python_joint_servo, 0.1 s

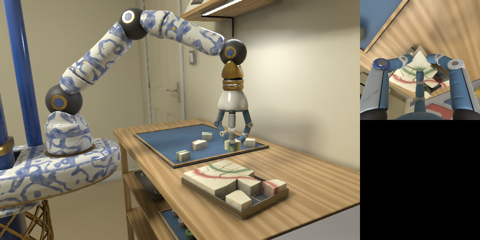R joints 18 42 -27 79 20 65 22, 505 -311 98, 0 1 -100, 34 -94 -1, 35, tips 0 -25 146, 21 12 146, -23 13 146. Torso joints 527. Base. Camera 64 -911 310, 40 89 -19, 91 -42 -4
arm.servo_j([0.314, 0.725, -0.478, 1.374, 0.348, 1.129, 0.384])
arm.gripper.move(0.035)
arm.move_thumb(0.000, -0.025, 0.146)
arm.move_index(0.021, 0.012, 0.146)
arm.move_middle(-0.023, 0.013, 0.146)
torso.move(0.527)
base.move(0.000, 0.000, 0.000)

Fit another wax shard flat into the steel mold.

arm.servo_j([0.432, 0.751, -0.491, 1.336, 0.366, 1.147, 0.217])
arm.gripper.move(0.020)
arm.move_thumb(0.000, -0.020, 0.144)
arm.move_index(0.014, 0.008, 0.143)
arm.move_middle(-0.016, 0.009, 0.144)
